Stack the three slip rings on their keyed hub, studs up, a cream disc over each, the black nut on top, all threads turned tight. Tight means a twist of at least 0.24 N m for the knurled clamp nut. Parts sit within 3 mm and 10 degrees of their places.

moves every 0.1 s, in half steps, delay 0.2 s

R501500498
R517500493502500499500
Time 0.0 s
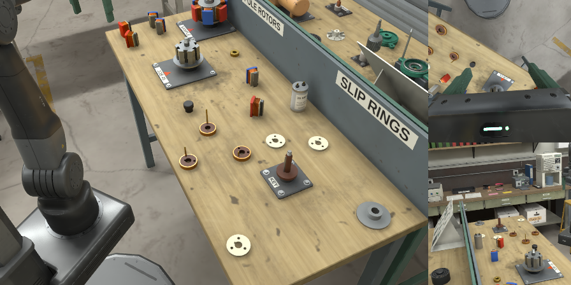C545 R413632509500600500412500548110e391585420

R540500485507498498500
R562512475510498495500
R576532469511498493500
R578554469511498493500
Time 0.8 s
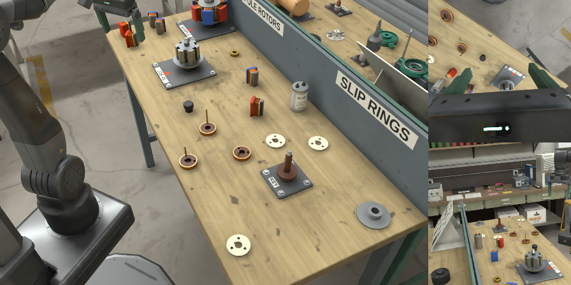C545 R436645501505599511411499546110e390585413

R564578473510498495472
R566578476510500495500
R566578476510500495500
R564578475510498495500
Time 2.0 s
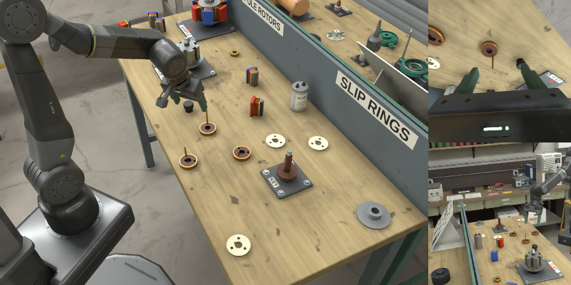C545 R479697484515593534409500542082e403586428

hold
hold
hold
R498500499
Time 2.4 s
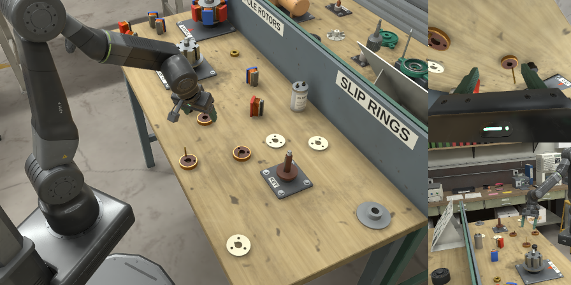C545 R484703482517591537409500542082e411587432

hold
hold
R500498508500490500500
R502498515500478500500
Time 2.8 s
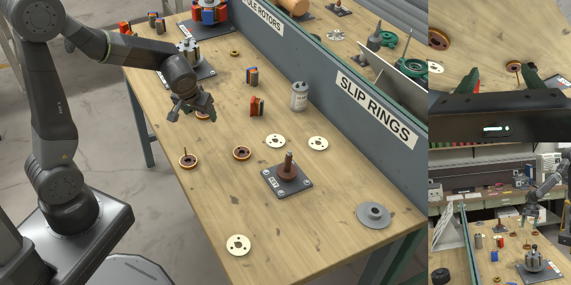C545 R484703482517592537409500542082e411587432

R506500521500470500500
R507500525500466500500
R505498526500464500500
R505498526500462500500
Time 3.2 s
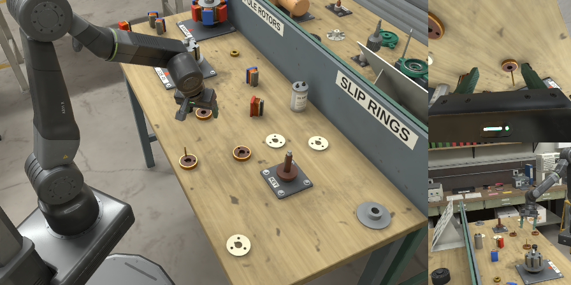C545 R485703485510592539403500525082e414588433

R505498526500462500500
R505500526500462500500
R505500526502464499500
R505500525502464501500
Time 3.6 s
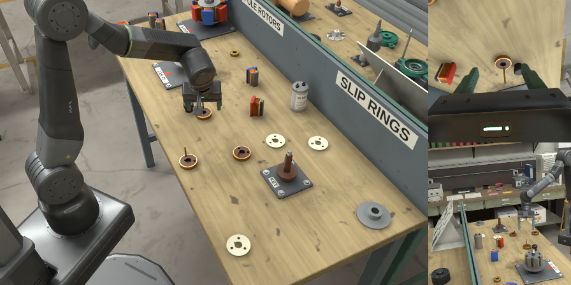C545 R487703491498592540400500497082e420591438

R505498525500462500500
R505498525500462500500
R503500524500464500500
R504500522500464500500
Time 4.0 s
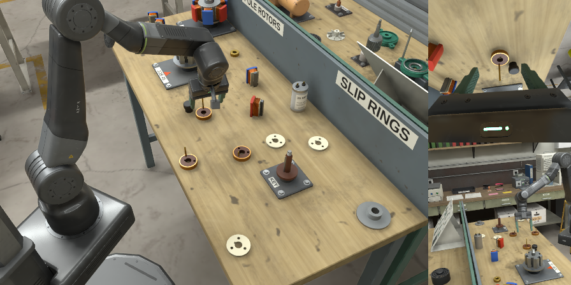C545 R488703497487591538405500468082e426594442

R502502520502470501500
R502506513502478501500
R500504506500488500500
R499500502501496498500
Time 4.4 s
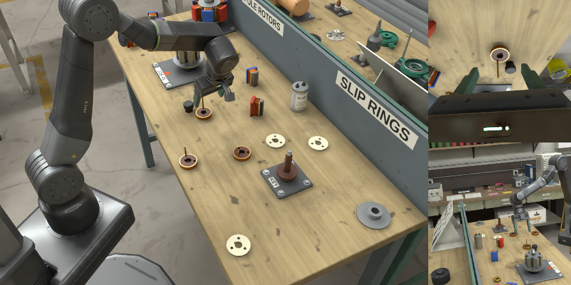C545 R490703502478591534416500446082e432598448

hold
hold
hold
hold
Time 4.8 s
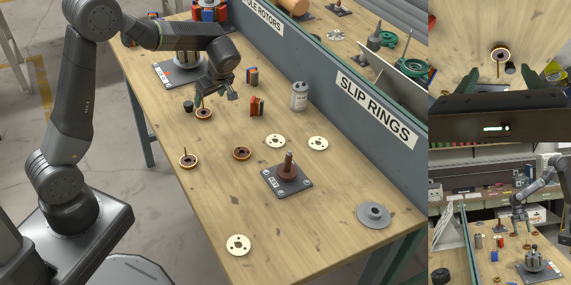C545 R490704503477591534418500443082e433599449

R496496499
hold
hold
R497498497
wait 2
R492518506
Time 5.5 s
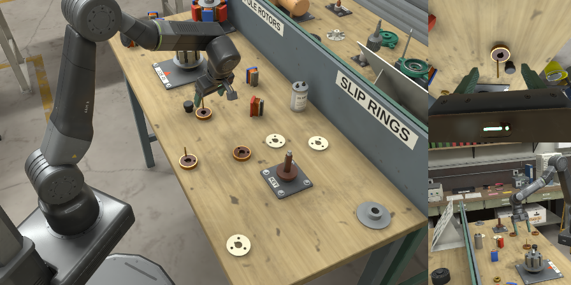C545 R490704503477591534418500443082e433598449

R486540512
R482560520
R479568523
R481560521
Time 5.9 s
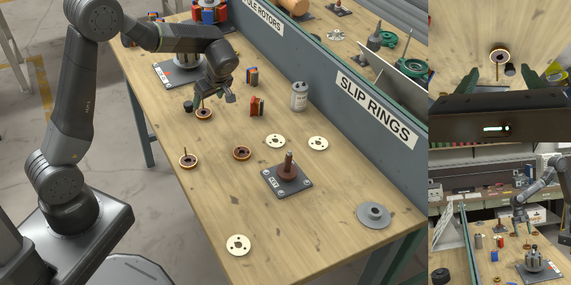C545 R488708504477591534418500443082e434599450

R485546516500500500500
R488532511
R492522506
R495510503
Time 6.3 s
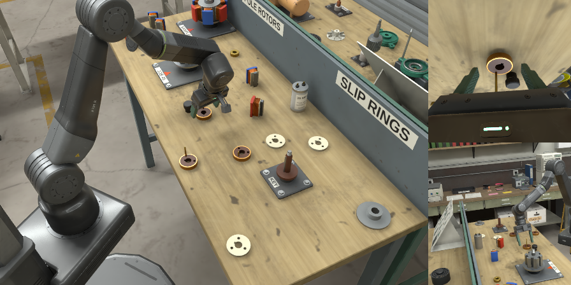C545 R485721509477591533418500443082e438604457

hold
R498498499
R498498499500500500467
hold
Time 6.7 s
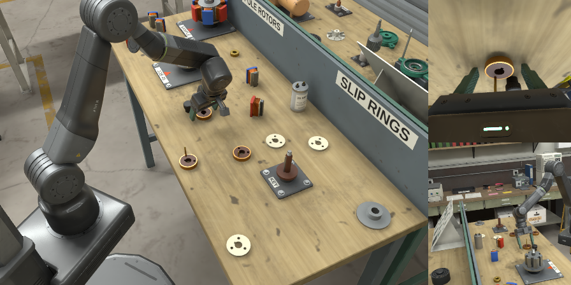C545 R484725510477591533418500443082e439605458

hold
hold
hold
hold
R499498498500500500492
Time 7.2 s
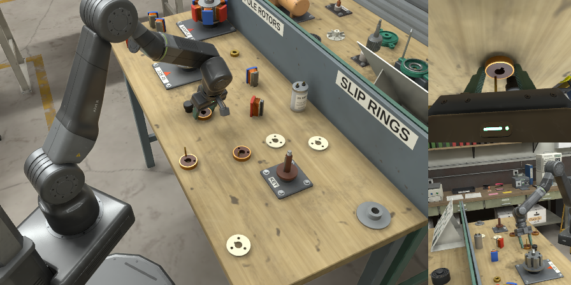C545 R484725510477591533418500443056e439605458

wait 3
R498472499
R501444496500502500500
R512422481500508500500
R525412466500516500500
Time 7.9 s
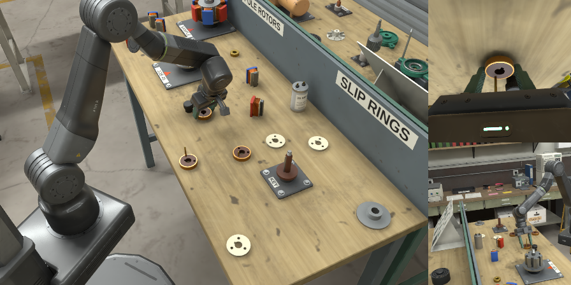C545 R484723510476591533418500443056e438604458

R537414455500522500500
R543422446500526500500
R549432440500528500500
R553438436500530500500
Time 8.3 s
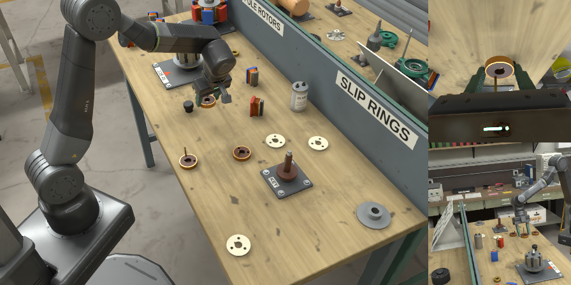C545 R489705503480591536412500452056e432598448

R556456431500534500500
R560474426500536500500
R562488425500536500500
R562494425501536498500
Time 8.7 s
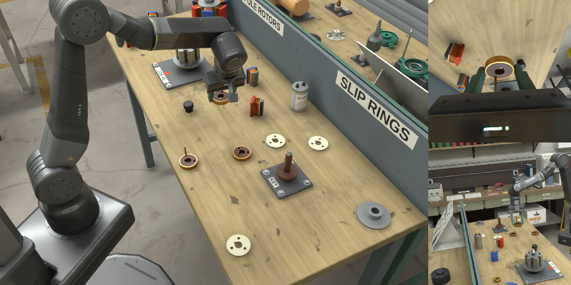C545 R501692489489591539403500474056e430594439

R560498424499536498500
R560500424498536499500
R560500424500536500500
R561498422500536500500
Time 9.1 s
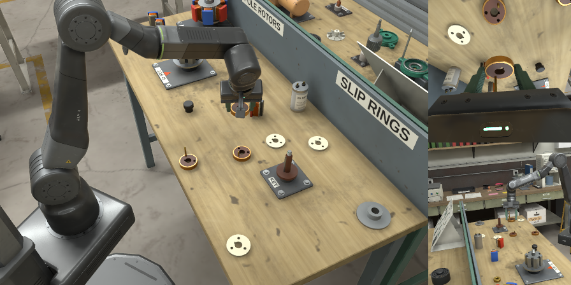C545 R516690472501591541400500502056e433594433

R561496422498536499500
R560498424498536499500
R560500424501536498500
R560498424501536498500
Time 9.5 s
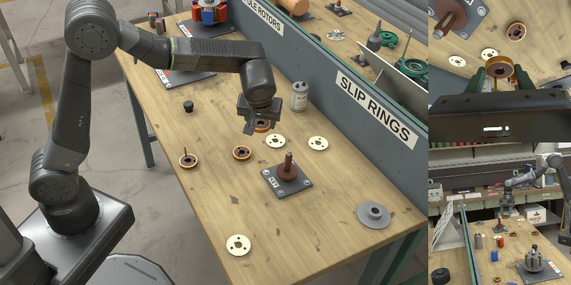C545 R530690455511591539404499530056e439596428

R551498436500530500500
R537498453498522499500
R518498474498512499500
hold
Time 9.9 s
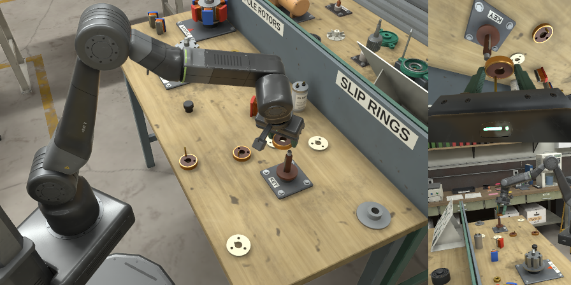C545 R543691439521591535415499553056e445599423

R498496499501500498500
hold
R498500499
R499508502
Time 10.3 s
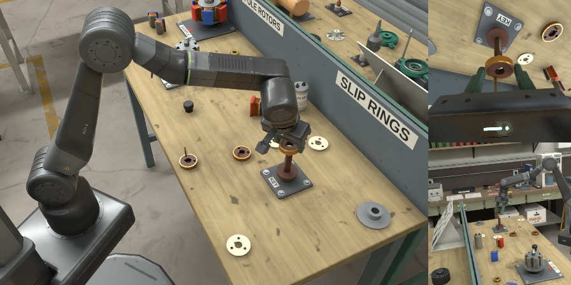C545 R546691435523591533418500558056e446600422

R499516502
R499522502
R498524499
R498526499
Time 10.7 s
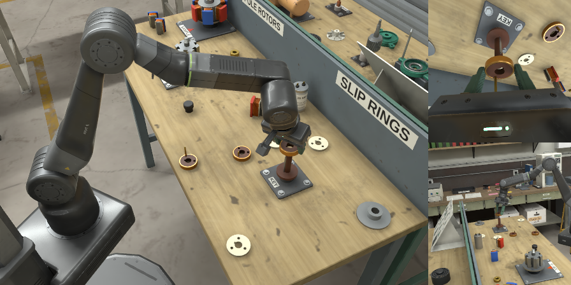C545 R546693435523591533418500557056e447601423

R498524499
R498524499
R498526501
R498536501
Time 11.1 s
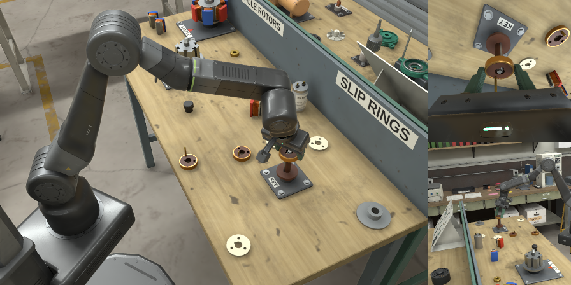C545 R546699435523591533418500558056e450602423

R498544499
R498544499
R496538499
R496528499
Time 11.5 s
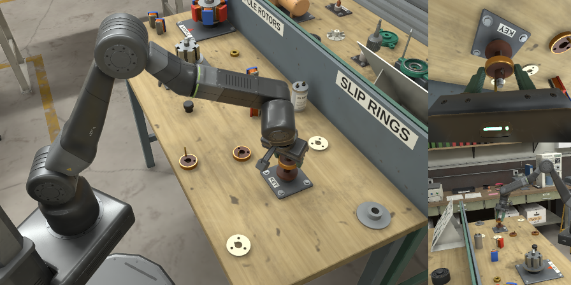C545 R546707435523591534418500558056e453605423

R498516499
R498506499
hold
hold
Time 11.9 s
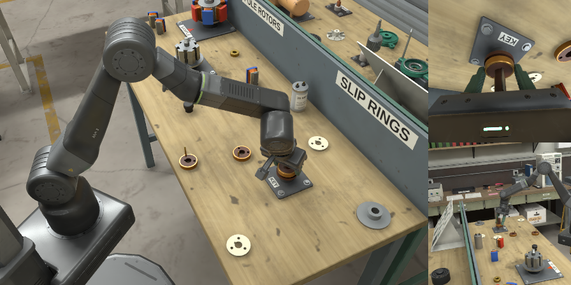C545 R546714435523591533418500558056e456607423

R498500501500500500523
hold
hold
hold
R498498499
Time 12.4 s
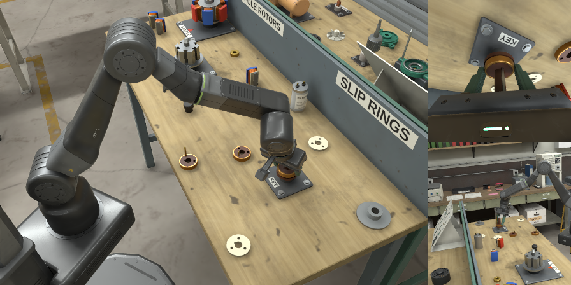C545 R546714435523591534418500558059e456607423

hold
R498484499
R498458501
R503434509500504500500
R511418524500514500500
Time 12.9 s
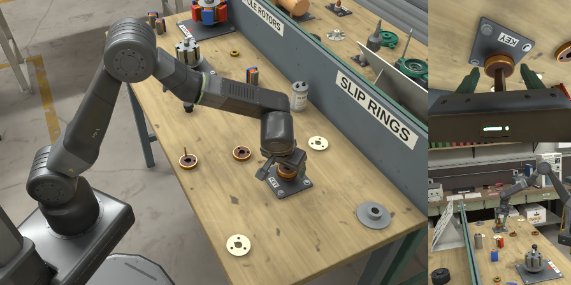C545 R546713435523591534418500558079e456607423

R521426540501524498500
R526446552501532498500
R524472557500534500500
R520488558500536500500
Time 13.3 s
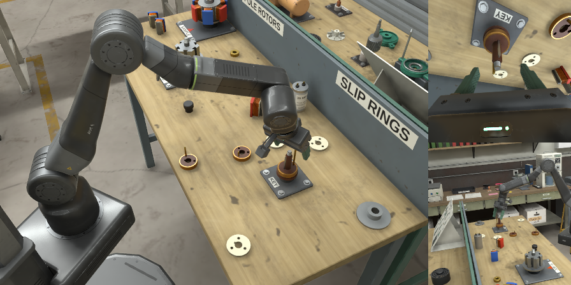C545 R549698441527591531424500565079e450602426

R512496556501536498508
R503498553501536498500
R492500548501536498500
R482500545501536498500
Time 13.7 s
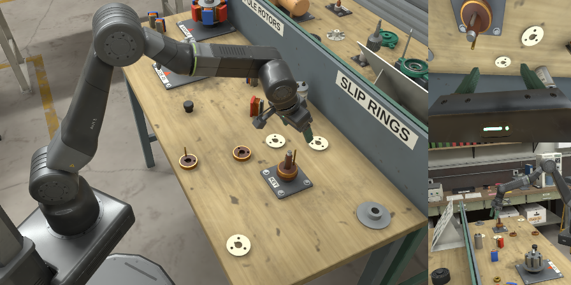C545 R554694453534591523445500583079e449603433

R470508543501536498500
R461522540501536498500
R456540537501536498500
R448556534500536500500
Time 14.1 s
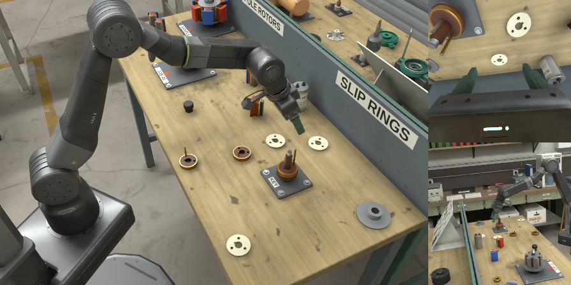C545 R551695464540591512470500595087e445602440

R448560533500532500500
R455552526501526498500
R468534515502518499500
R484512506
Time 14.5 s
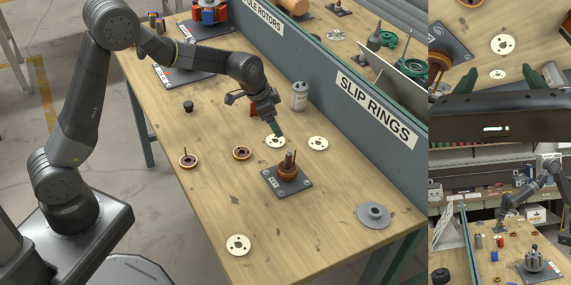C545 R541707472542591501496501600087e443603447

R494500498500502500500
hold
hold
R509518498
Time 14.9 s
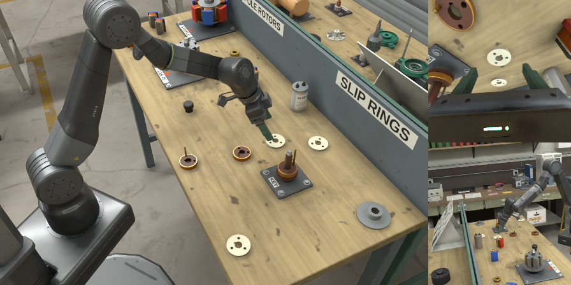C545 R537711474543590498504500600087e443603449

R520540498
R523550499
R521546498
R516536496
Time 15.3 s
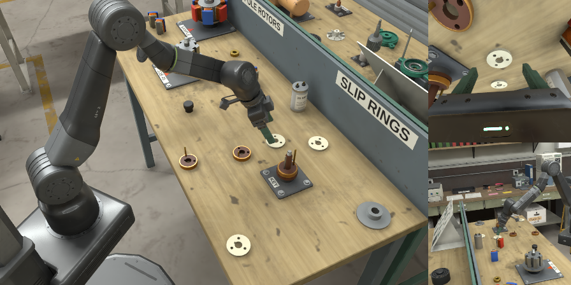C545 R539716474543590498504500600087e446606451

R509522498
R502508501
R498502499
hold
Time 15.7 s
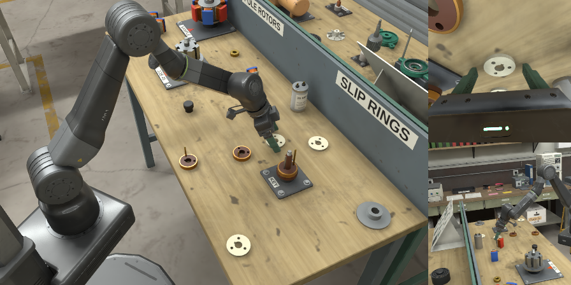C545 R543724474543590498504500600087e452611453

R498498499500502500466
hold
hold
hold
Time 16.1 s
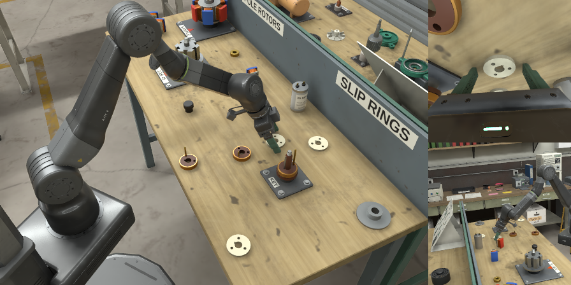C545 R544725474543590498505500600087e452612453

hold
hold
hold
hold
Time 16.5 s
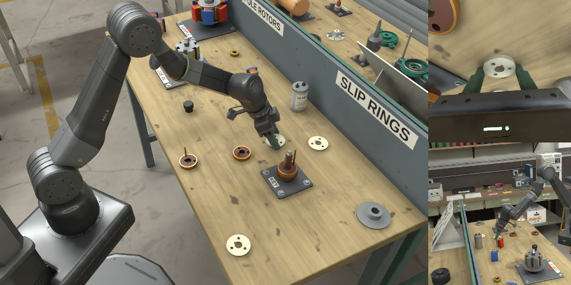C545 R544725474543590498505500600060e453612453

R498472499500498500493
R497444495
R498420485502492501500
R501408475500482500500
R502406465500474500500
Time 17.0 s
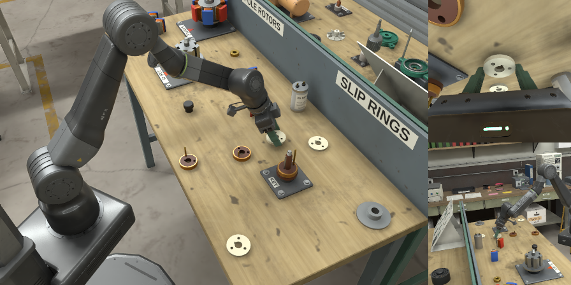C545 R544719473543590498504500600060e450609452

R503412457500468500500
R502424452500464500500
R502440452500464500500
R502462452500464500500
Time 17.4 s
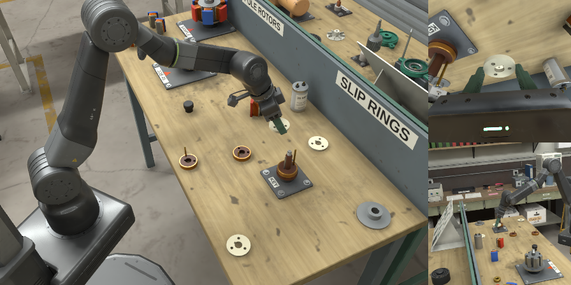C545 R544700466542590507485500599060e442601442

R502482452500464500500
R502494452500464500500
R502498452500464500500
R500500452498464499500
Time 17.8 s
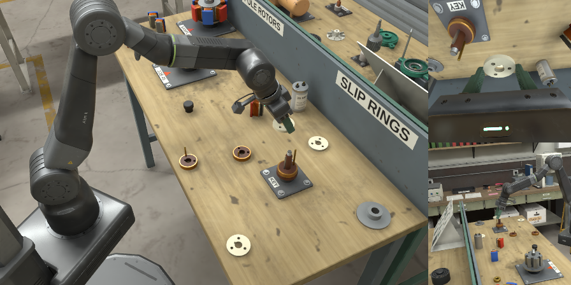C545 R545691456539590518458499591060e439598434

R500498452498466499500
R500498452500466500500
R501498454500466500500
R501498461500470500500
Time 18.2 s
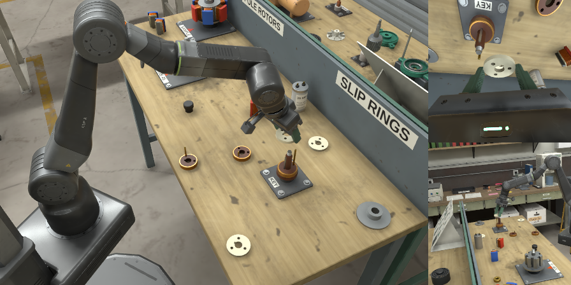C545 R546691445533590527436500577060e442598428

R498498470500478500500
R496500484500488500500
R497498495
hold
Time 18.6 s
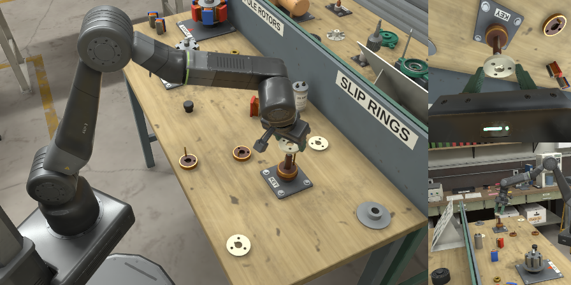C545 R546691436526590534420500561060e446600423

hold
R498508501
R499518502499500498500
R499524502
